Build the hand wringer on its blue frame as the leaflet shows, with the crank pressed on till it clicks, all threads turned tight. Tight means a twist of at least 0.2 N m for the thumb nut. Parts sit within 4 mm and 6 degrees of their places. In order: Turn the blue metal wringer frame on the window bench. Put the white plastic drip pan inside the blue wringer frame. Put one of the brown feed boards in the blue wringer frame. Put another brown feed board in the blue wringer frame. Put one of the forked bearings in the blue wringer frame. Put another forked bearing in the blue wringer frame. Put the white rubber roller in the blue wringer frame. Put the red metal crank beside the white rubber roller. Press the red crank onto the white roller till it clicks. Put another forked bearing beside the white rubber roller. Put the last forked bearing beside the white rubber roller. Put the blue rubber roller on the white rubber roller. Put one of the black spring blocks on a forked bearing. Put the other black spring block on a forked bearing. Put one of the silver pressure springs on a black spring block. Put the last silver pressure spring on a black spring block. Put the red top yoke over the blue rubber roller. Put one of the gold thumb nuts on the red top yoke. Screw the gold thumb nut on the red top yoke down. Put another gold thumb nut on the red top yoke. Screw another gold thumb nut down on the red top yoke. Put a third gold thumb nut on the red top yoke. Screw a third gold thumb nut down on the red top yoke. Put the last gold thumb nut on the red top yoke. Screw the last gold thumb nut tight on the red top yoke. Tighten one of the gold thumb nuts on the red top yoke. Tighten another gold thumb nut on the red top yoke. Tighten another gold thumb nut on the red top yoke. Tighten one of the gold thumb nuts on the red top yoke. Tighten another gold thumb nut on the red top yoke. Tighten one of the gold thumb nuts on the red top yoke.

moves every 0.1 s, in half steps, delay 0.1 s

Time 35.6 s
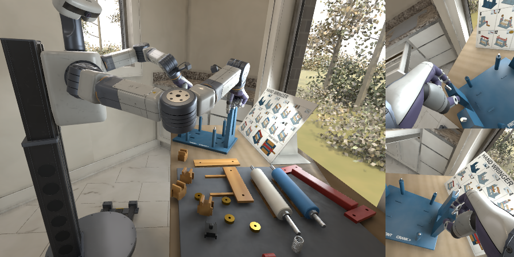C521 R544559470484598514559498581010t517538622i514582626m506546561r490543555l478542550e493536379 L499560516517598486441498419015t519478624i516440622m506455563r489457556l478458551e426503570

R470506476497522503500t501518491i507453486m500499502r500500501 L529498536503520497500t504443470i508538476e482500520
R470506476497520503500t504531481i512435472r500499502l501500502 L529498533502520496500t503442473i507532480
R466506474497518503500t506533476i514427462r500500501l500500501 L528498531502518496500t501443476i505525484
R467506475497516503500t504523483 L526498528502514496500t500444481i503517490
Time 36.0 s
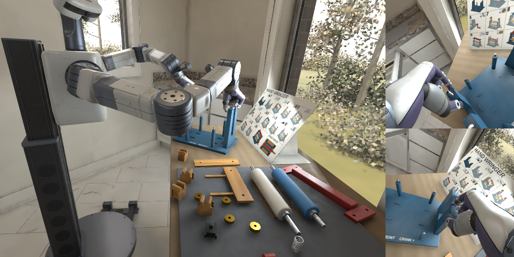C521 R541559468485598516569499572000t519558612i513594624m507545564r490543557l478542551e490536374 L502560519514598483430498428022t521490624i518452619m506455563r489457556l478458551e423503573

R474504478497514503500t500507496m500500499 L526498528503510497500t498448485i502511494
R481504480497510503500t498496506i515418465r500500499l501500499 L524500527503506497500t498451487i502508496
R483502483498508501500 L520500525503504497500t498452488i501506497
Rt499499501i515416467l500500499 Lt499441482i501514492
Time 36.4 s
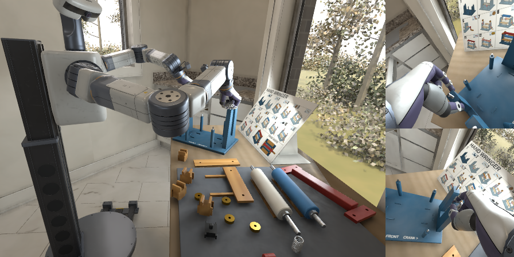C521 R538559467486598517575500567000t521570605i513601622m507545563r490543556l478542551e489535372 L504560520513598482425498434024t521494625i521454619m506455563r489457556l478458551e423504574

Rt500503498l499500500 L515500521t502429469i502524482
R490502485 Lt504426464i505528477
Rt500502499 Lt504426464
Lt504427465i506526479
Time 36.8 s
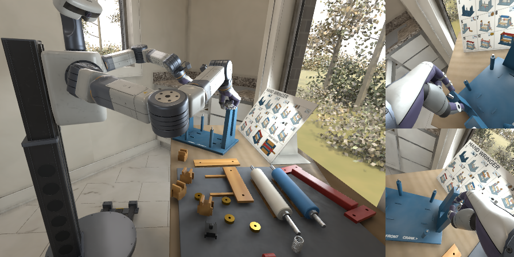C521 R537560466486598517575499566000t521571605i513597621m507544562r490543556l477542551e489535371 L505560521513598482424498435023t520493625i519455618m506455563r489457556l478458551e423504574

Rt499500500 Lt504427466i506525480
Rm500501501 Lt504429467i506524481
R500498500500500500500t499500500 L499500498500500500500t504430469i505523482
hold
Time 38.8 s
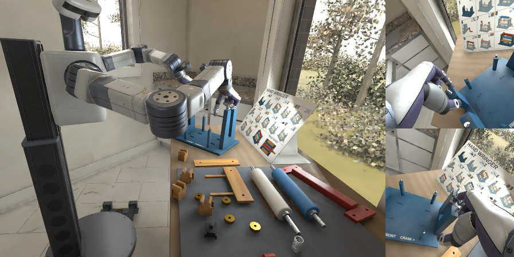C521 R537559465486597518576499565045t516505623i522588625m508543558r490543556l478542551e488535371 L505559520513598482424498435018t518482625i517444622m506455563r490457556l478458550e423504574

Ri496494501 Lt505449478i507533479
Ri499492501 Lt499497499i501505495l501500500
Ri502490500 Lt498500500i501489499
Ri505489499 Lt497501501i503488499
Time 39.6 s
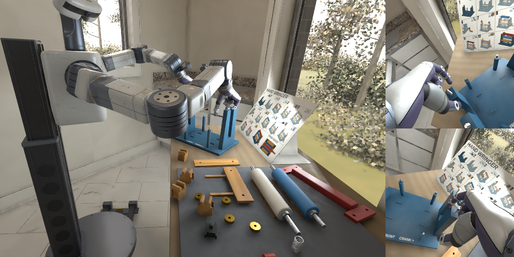C521 R537559466486597518576499565040t516506623i525579624m508543558r490543556l478542551e488535371 L505559521513598482424498435029t515486626i519429620m506455563r490457556l478458551e423504574

Ri492512501 Lt499479495
Ri489510501 Lt500477493
Ri489506500 Lt500476492
Ri499500500 Lt501477492
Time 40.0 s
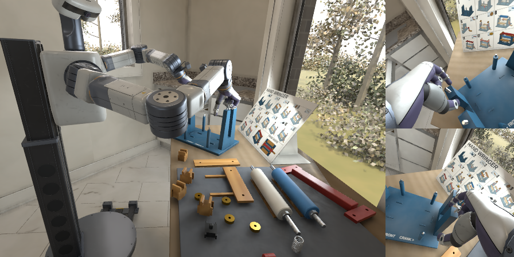C521 R537559465486597518576499565046t516506623i516591625m508543558r490543556l478542551e488535371 L504560520513598482424498435021t515480624i517431621m506455563r490457556l478458551e423504574

Ri505496500 Lt500477492
Ri507495501 Lt500479494
Lt499480495
R498504504 Lt499482497
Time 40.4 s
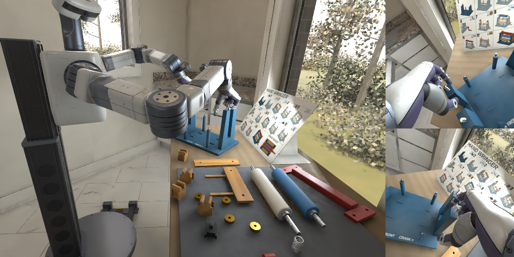C521 R537559466486597518576499565045t516506623i520588625m508543558r490543556l478542551e488535371 L504560520513598482424498435019t514477623i517431621m506455563r490457556l478458551e423505574

R497504503 L510496515t499484499
R494504499i501500500 L510496518
R492504496 L511498520t498487499
R488504495 L512500521t498489499
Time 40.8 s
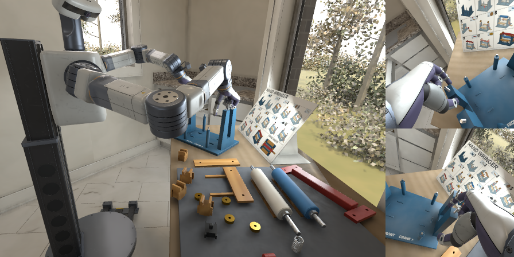C521 R536559465486597518576499565044t516506623i521587626m508543559r490543556l478542551e488535370 L505560520513598482424498435021t514479625i517431621m506455563r490457556l478458551e423504575

R484504493 L513500523t497489499
R482504491i499497499 L515500524t497488498
R483502488i498494499 L514502527t497485497
R485502489i498494499 L516502526t497481495
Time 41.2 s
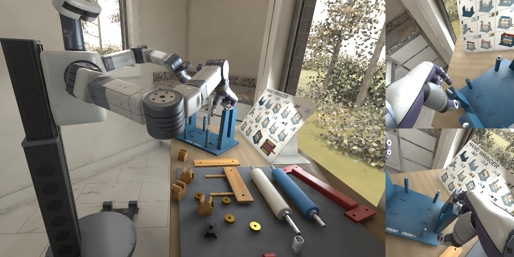C521 R533559463486597518575499566045t516506623i522588625m508543558r490543556l478542551e486535367 L506559522513597482424498435028t515486626i517431621m506455563r490457556l478458551e422505575

R488504489i498495500 L516502526t497476493
R491504492i498498501 L517502524t498469490
R493504495i499502501 L519500526t499462486
R496504498i500505501 L519498526t500455483
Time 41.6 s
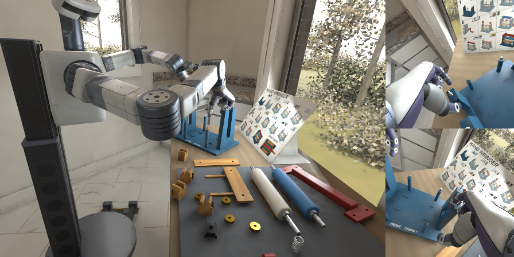C521 R530559461486597518575499566043t516506623i520584625m508543558r490543556l478542551e484534365 L507560523512598482424498436031t515489624i517431621m506455563r490457556l478458551e423506575

Ri501506501 Lt501448480
Ri501505500 Lt500452483
R507504505i500502500 Lt499458488
Ri499498499 Lt499465492
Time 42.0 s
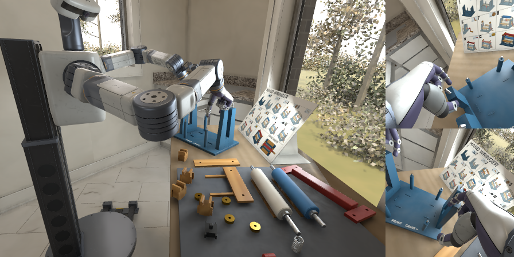C521 R529559460486598518575499566046t516506623i522590626m508543558r490543556l478542551e484534364 L507560523512598482423498436023t512481623i517431621m506455563r490457556l478458551e423506575

Ri498496498 Lt498471495
Ri496496498 L517498524t497474497
Ri495497499m500500502r500499502l501499502 Lt498476497i500499501m500501503r500501502l501501502
R504500505t499491501i494513501m499500515r500498507l501498506 L509502514t505499499i499494504m500501508r500502507l501502506
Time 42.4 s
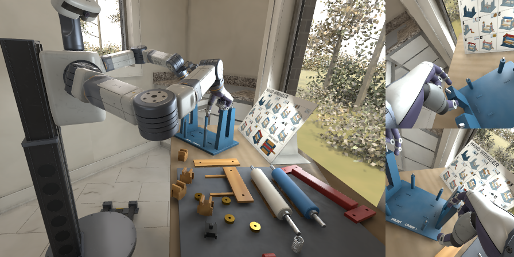C521 R528559461486598517575499566043t516506623i521584624m508543559r490543556l478542551e484534364 L508559524513597482424498435024t511483626i517431622m506455563r490457556l478458551e423506575

R495496507i494517501 L499502506t506498498
R489494509i494517499m499501511 L493502495t505497497i499496502m500500506l500501504
R485492510i494509497m499501504r500500502l500500502 L490500488t503495497m500500505r500500502
R485482507i494503498r500500502l500500502 L490488488t502495498r500500502l500500502e497486497
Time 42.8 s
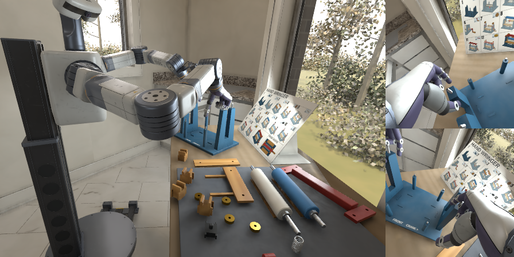C521 R527558462486598517575499566060t515497624i515602625m507543573r490541563l478540557e484534364 L508560524513598482424498435027t516483624i515425625m506457572r490459563l479460557e422505575

R490470503i499497500r500500502 L492476494t500498500m500500502r500500502
R497458503i502497500r500500502l501500502 L497460497t498501501r500500502l500500502
R501448502i503497500 L500450500
R501440502i502500499r500499501 L500440500t498501501l500501501
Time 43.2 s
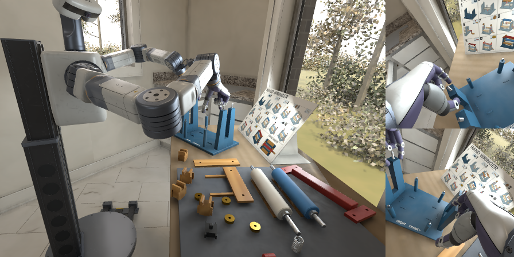C521 R525552463486598517576499566057t515497624i514595627m506543574r490541565l479539559e485533366 L506554523513598482424498435025t516481623i515425625m506457574r490459565l479460559e422502574

R500430500i501502499 L500430500
R499434498i500504498 L500434500e492466494
R499446498i500504498 L500446500
R500468500i500504498 L500468500
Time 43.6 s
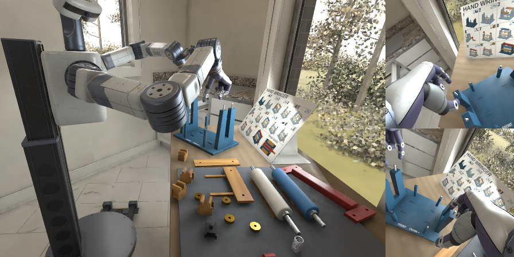C521 R525540463486597517576499565056t515497624i515592627m506543574r490540566l479539559e487529369 L506542523513597482424498435026t515481624i515425625m506457574r490459566l478461560e420496573

Ri500504498
R501498502i500504498
Ri500504498
Ri500504498 L499500498
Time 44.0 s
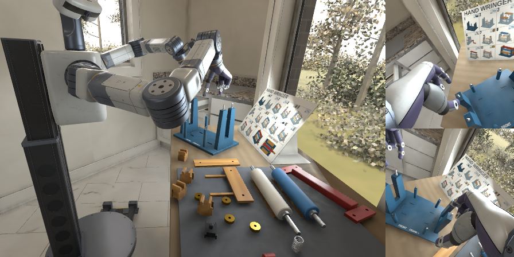C521 R526537463486597517576499566056t515497624i515592627m506543574r490540566l479539560e488529369 L506539523513598482424498435026t515481624i515425625m506457574r490459566l478461560e420495573

Ri500504498
Ri500505498 B498496502
Ri500505498 B496490504
B493482508
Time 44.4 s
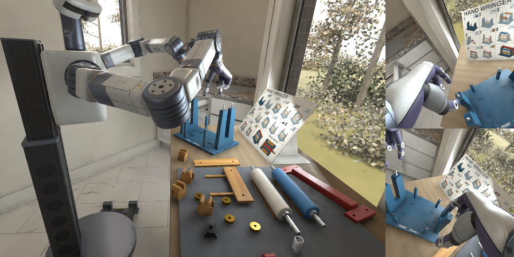C521 R525537463486598517575499566056t515497624i515592627m506543574r490540566l479539559e488529368 L506540523513597482424498435026t515481624i515425625m506457574r490459566l478461560e420495572

Ri500504498 B490475511
Ri500504498 B487468514
Ri500504498 B484462517
Ri500504498 B481457520
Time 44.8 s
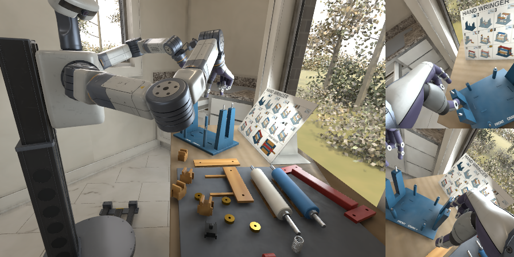C521 R527537456485598517573499568056t515497624i515593627m506543574r490540566l479539559e493529359 L505539515514597482426498432026t515481624i515425625m506457574r490459566l478461560e417495560

Ri500504498 B478452522
Ri500504498 B475447524
Ri500504498 B472443526
Ri500504498 B469440528
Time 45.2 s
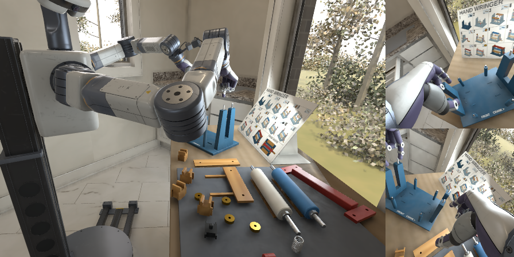C521 R528537443484598516568499573056t515497624i515592627m506543574r490540566l479539559e501529344 L503540501515597483431498428026t515481624i515425625m506457574r490459566l478461560e411495539

Ri500504498 B466438529
Ri500504498 B464436530
Ri500504498 B462436530
Ri500504498 B460437531
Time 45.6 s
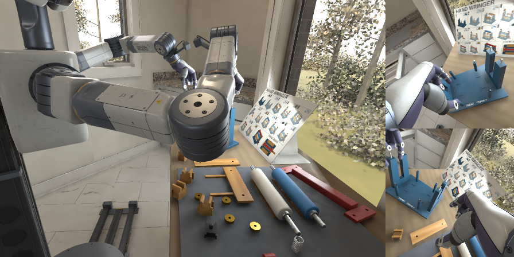C521 R529537426483598514562499578056t515497624i515592627m506543574r490540566l479539559e510529325 L498539482516597485437498422026t515481624i515425625m506457574r490459566l478461560e403495511

Ri500505498 B459437531
Ri500505498 B458439530
B457441530
Ri500504498 B458445529
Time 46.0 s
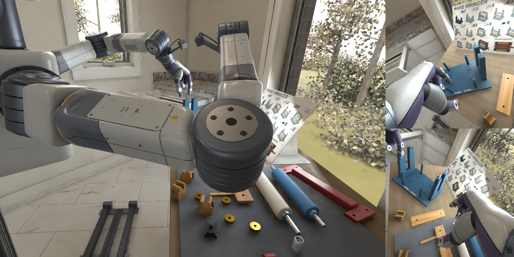C521 R528537408482597513555499584056t515497624i515593627m506543574r490540566l479539560e518529305 L493540461517598486445498417026t515481624i515425625m506457574r490459566l478461560e396495482

Ri500504498 B459448527
Ri500504498 B460452526
Ri500504498 B462456524
Ri500504498 B465461522
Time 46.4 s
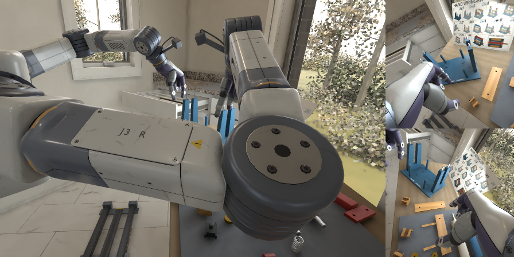C521 R527537392481597511548499588056t515497624i515593627m506543574r490540566l479539560e525529290 L488539442519598488451498413026t515481624i515425625m506457574r490459566l478461560e389495456

Ri500504498 B469465519
Ri500504498 B473471517
Ri500504498 B477477514
Ri500504498 B482482511
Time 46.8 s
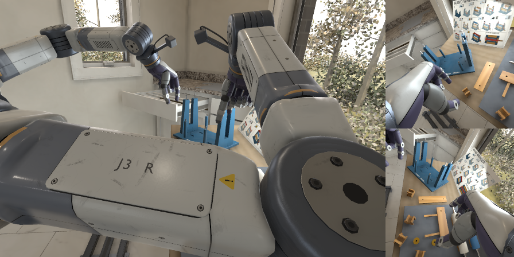C521 R526537381480597510543499590056t515497624i515592627m506543574r490540566l479539560e528529279 L484539428519598489456498410026t515481624i515425625m506457574r490459566l478461560e384495439

Ri500504498 B488488507
Ri500505498 B492493504
Ri500505498
hold
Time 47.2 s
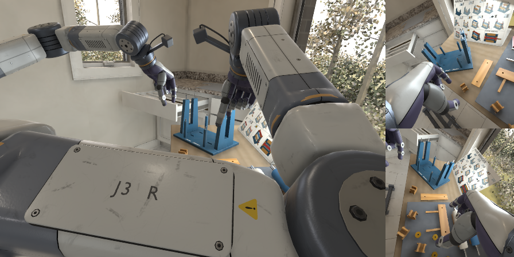C521 R525537377480597510542499591056t515497624i515592627m506543574r490540566l479539560e529529276 L482539423519598489458498409026t515481624i515425625m506457574r490459566l478461560e383495434

Ri500504498
Ri500504498
Ri500504498
Ri500504498
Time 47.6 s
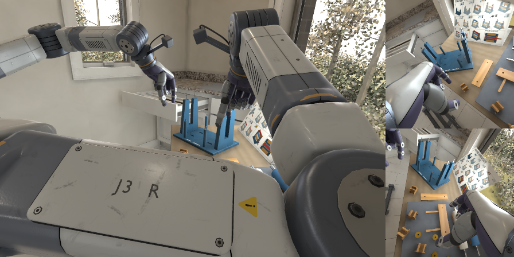C521 R525537377480597510542499591056t515497624i515593627m506543574r490540566l479539560e529529276 L483540424519598489458498409026t515481624i515425625m506457574r490459566l478461560e383495434

Ri500504498
Ri500504498
Ri500504498
Ri500504498
Ri500504498
Ri500504498
Ri500506498m500500502
Rt500497500i503508498m499503518
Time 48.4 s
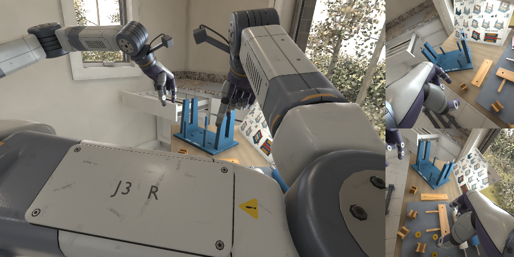C521 R525537377480597510542499591056t515497624i515592627m506543575r490540566l479539560e529529276 L482539424519598489458498409026t515481624i515425625m506457574r490459566l478461560e383495434

Rt500494500i506511498m499522541
Rt500492499i507512497m500545545
Rm501554531
Rm501540510
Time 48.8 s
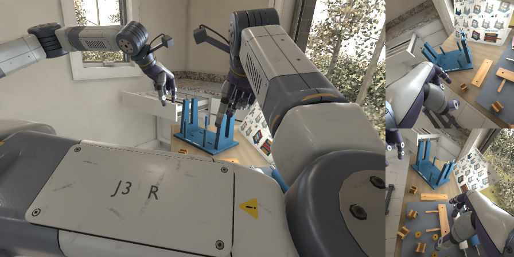C521 R525537377480597510542499591089t515489623i522602625m505584624r490540566l479539560e529529276 L482539424519598489458498409026t515481624i515425625m506457574r490459566l478461560e383495434

Rm501523501
Ri501503499
hold
hold
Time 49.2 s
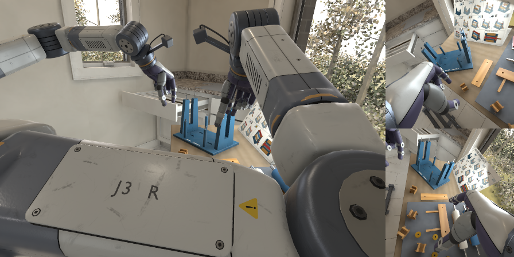C521 R525537377480597510542499591096t515488623i523604625m506606625r490540566l479539560e529529276 L482539424519598489458498409026t515481624i515425625m506457574r490459566l478461560e383495434

R518512488500498497500t500506501i500497501m500497500 L479498507501500502500
R539524475498496494500t500514501i500488501m500488500 L456494516
R565540457497492490500t500508501 L425488528503500503500
R579546448497490487500t500505500i500492499m500489500 L409486534502500506500
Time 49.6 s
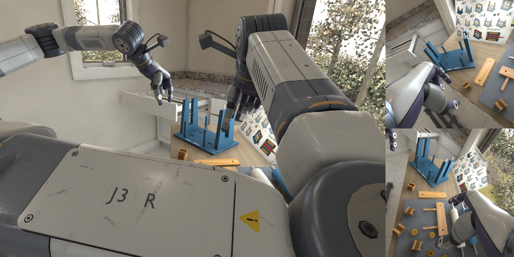C521 R531541373483598508539499592081t515499624i523594626m506597625r490540566l479539560e528530272 L476539426518598490458499409026t515481624i515425625m506457574r490459566l478461560e377495436

R588554440497490487500t500503500m500495500 L395486539504500507500e403494515
R591554441496490485500t500508501 L395484539504502507500e400496510
R593556439496488485500t501524500i500491501m500491499r500501498l500500498 L391484540505502509500e394500507
R593556439497488484500t500501500i501500500m500499500r500500501l500499500 L392484539504502507500e399508503
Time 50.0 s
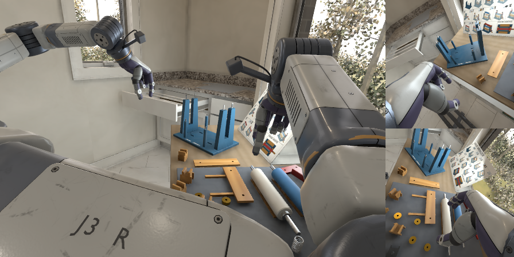C521 R549551362492600505532498595066t515508625i523590625m506590625r490540565l479539559e525531261 L456536434514599493457499410026t515481624i515425625m506457574r490459566l478461560e358495438

R593558439496488485500t500494499i500502500m500502500r500500501 L391486540504500507500e397510497
R593558439496490485500l500500501 L392486539504500507500
R593556439496490485500m500502500 L392486539504500507500
R593556439497490484500 L394484541504502507500
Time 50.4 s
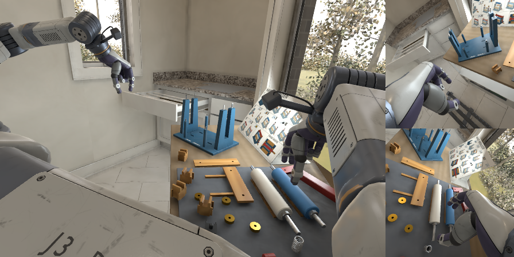C521 R567562350500600502525498597073t515503624i524591626m506591625r490540566l478539560e523531256 L435533441510599495457500410026t515481624i515425625m506457574r490459566l478461560e338498437

R593556439497488484500 L394484541504502507500
R591556441496488485500 L392486539505502509500
R594556441496488485500 L392486539505500509500e412526469
R594558441496490485500 L395486539504500507500e417526465
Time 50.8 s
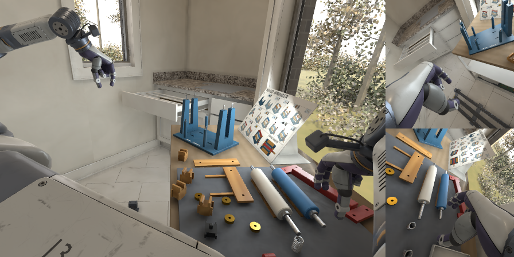C521 R584573338509600501517498598074t515503624i523592626m506591625r490540566l478539560e523533255 L414530449505600498456500410026t515481624i515425625m506457574r490459566l478461560e320504433

R594558438494490484500 L400486538504500507500
R590558439494488484500 L407488535502500506500
R588554443496488485500e513514541 L426490527502500506500
R582552448497490487500e514516548 L448492519
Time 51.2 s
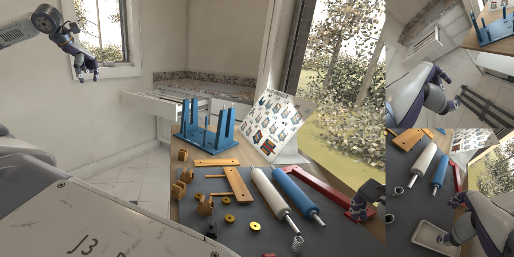C521 R602584327518598499510499600074t515503624i523592626m506591625r490540566l478539560e525537261 L396528456501600499456500410026t515481624i515425625m506457574r490459566l478461560e307510426

R568540457497492487500 L475496510
R547530469
R524514483498498494500 L500500500
hold
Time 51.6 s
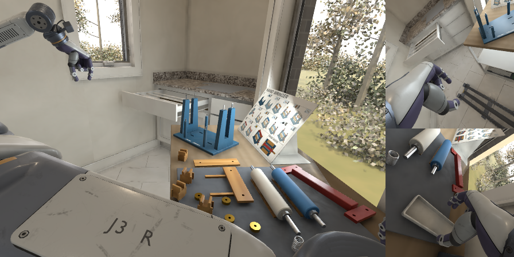C521 R612590320524597499506500600074t515503624i523592626m506591625r490540566l478539560e527539269 L393527457500600500456500410026t515481624i515425625m506457574r490459566l478461560e305511425

hold
R500500500500500500500
hold
hold
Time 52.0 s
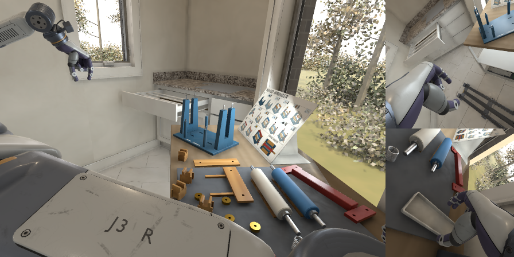C521 R612590320525597498506500600074t515503624i523592626m506591625r490540566l478539560e527539269 L393527457500600500456500410026t515481624i515425625m506457574r490459566l478461560e305511425

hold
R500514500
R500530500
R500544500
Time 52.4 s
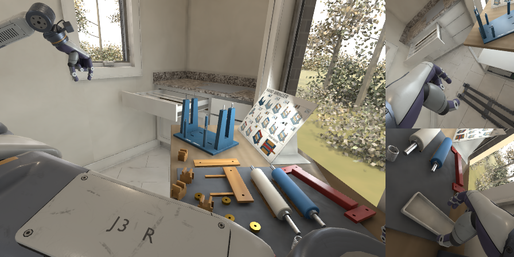C521 R612592320525597498506500600074t515503624i523592626m506591625r490540566l478539560e527540269 L393527457500600500456500410026t515481624i515425625m506457574r490459566l478461560e305511425

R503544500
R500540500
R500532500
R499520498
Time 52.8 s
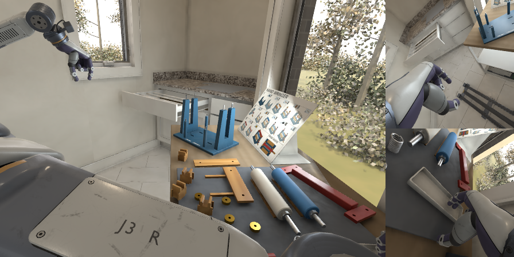C521 R612600320524597498506500600074t515503624i523592626m506591625r490540566l478539560e526543271 L393527457500600500456500410026t515481624i515425625m506457574r490459566l478461560e305511425

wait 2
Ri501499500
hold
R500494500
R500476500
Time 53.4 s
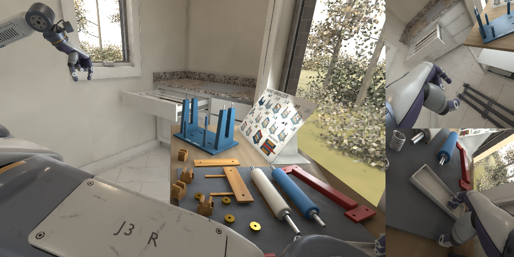C521 R612600320525597499506499600074t515502624i523592625m506591625r490540566l478539560e526543271 L393527457500600500456500410026t515481624i515425625m506457574r490459566l478461560e305511425

R500452503
R498434507
R483442524
R466468554500498500500
